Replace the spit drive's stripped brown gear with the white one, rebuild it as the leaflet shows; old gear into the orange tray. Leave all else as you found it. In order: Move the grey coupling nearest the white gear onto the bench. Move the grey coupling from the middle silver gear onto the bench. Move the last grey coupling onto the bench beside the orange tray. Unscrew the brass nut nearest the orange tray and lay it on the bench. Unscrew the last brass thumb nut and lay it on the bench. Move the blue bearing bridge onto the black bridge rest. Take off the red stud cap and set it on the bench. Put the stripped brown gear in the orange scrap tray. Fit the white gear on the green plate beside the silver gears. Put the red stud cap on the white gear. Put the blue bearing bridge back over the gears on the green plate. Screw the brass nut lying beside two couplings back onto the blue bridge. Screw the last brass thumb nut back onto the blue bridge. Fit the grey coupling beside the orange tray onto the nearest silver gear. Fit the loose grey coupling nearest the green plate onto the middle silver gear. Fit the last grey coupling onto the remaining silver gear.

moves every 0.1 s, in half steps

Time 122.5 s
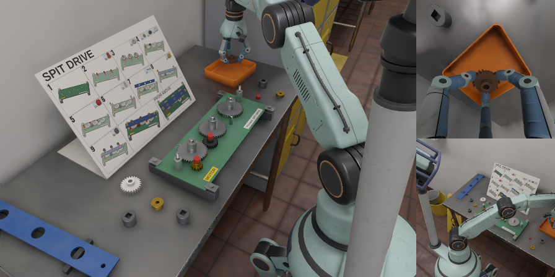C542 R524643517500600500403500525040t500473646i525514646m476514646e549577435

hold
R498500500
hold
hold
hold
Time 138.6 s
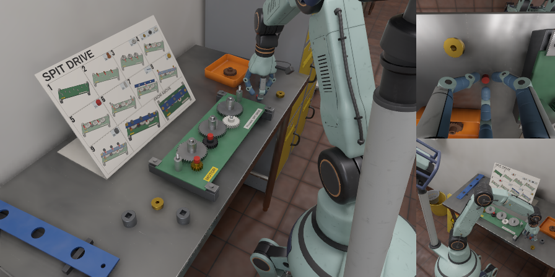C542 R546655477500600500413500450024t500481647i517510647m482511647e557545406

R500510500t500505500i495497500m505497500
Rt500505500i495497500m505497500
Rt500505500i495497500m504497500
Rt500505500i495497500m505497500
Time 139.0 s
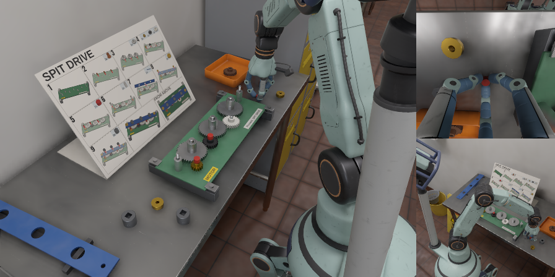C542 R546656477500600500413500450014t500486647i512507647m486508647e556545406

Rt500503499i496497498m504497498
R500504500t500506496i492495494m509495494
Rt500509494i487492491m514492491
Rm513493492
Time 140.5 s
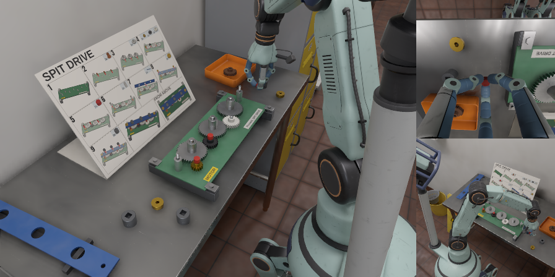C542 R543641473500600501413500450011t500487646i511506646m488507646e558540397

R459442427
R452462417
R449478411
R448488409
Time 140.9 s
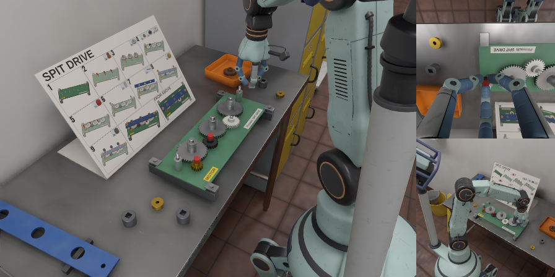C542 R533632456500600501413500450011t500487646i511506646m488507646e559534380

R448494407
R448500409
R452514417i488495494m512493493
R461526431
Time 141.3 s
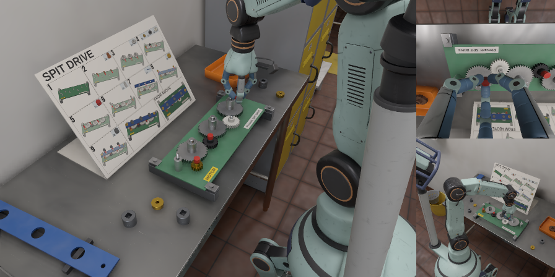C542 R523632436500600501413500450011t500487646i511506646m488507646e562531369

R476530456
R490526482498500500500
R497516495
hold
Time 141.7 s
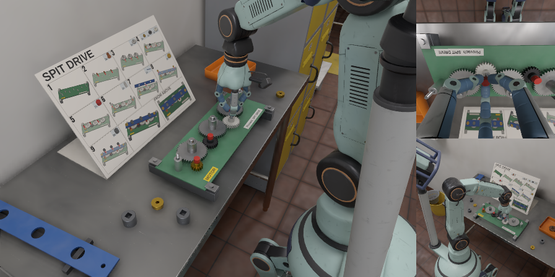C542 R519637430500600500413500450011t500487646i511507646m488507646e562531369

hold
hold
hold
R500504500
R500508500
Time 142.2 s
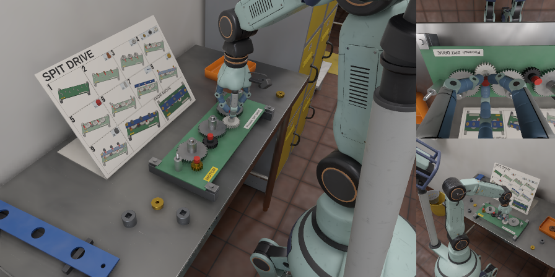C542 R519638430500600500413500450011t500487646i511507646m488507646e562531369

R500510500
R500510500
R500510500
R500510500
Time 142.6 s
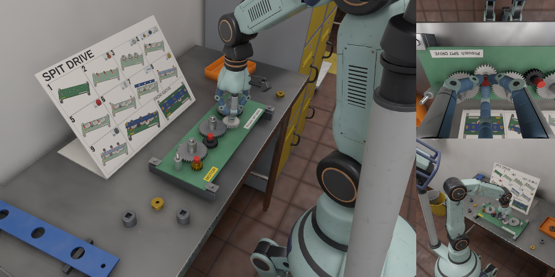C542 R519640430500600500413500450011t500487646i511507646m488507646e562532370

hold
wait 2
Rt500514493i481491488m519490488
R500502502t500519489i475487482m525486482
R500506500m526486482
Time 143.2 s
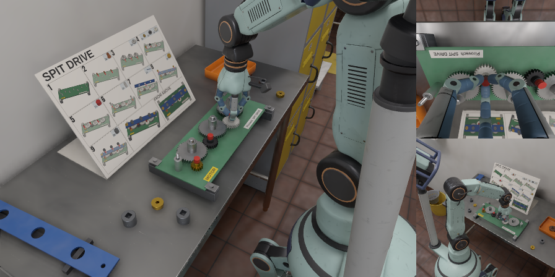C542 R519641430500600500413500450010t500488646i511507646m488507646e561532370

R498508500
R498512500
R500516500
R500518500
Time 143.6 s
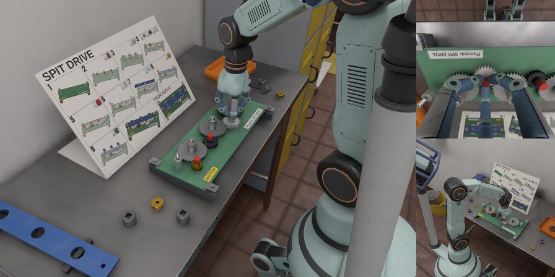C542 R519642430500600500413500450009t500488645i510507645m488507646e561532371

R498518500
R498518500t500519489i476485482m525486482
hold
hold
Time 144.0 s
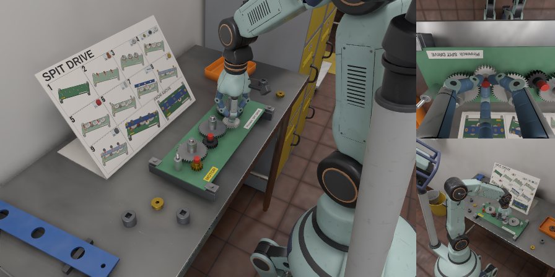C542 R519642430499600500413500450009t500488645i510507645m489506645e561532371

R500508500t500517490i479487485m521488486
R500502500t500515492i481488487m519490488
R500496500t500514493i482489489m518490490
R500490500t500513493i483490489m517491490
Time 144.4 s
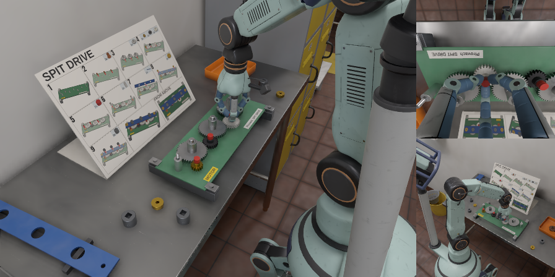C542 R519642430500600500413500450010t500487646i511506646m488506645e561532371

R500492500t500511495i486492492m514492492
Ri485492492
hold
Rt500511494
Rt500508496i488494494m511493494
R500498500t500503499i496498498m504498498
R500500500t500499500i501500500m499501500
Rt500497500i503501500m497502500
R500498500t500495499i504502499m496502499
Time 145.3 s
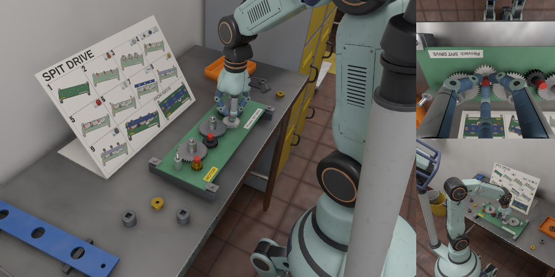C542 R519641430500600500413500450015t500485647i513507647m486508646e561532371

R500488500t500491500i508505500m493504500
R498474499500504500500t500494500i505503500m496503500
R490454492500518500500t500485500i513508500m487508501
R476442483500532500500t500476500i521512500m479512500
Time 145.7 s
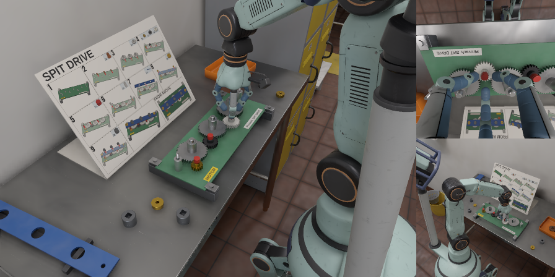C542 R518635429500600500410500456032t500475647i521512647m480512646e563531368

R455450463500542498500t500470500i527516500m473515500
R432464446500548498500
R422480438500550500500m488507500
R419494435500552500500
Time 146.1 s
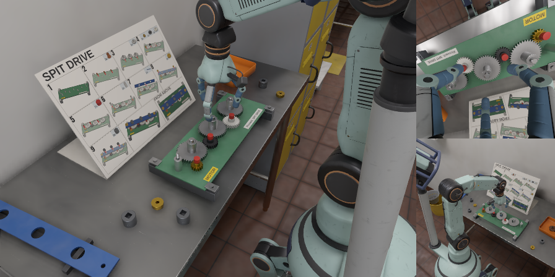C542 R505627419500600501401501489090t500446647i546526647m454526647e565530366

R417506433498552500500
R415514433499552502500
R417516435500552502500
R419516435500552502500
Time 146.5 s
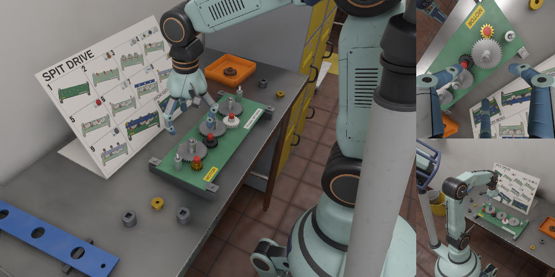C542 R487628405501600501404501528093t500446647i547527647m453527647e559532370

R419516435499550502500
R417516433499552502500
R417516435499552502500
R417516433499552502500
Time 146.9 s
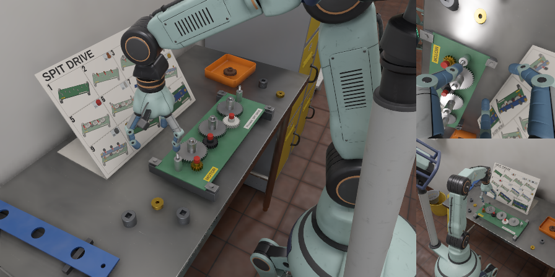C542 R470631390500600501422500563093t500446647i547527647m453527647e547536371

R417516433500552502500
R417518435500550502500
R419518435499550502500
R419516433499552502500
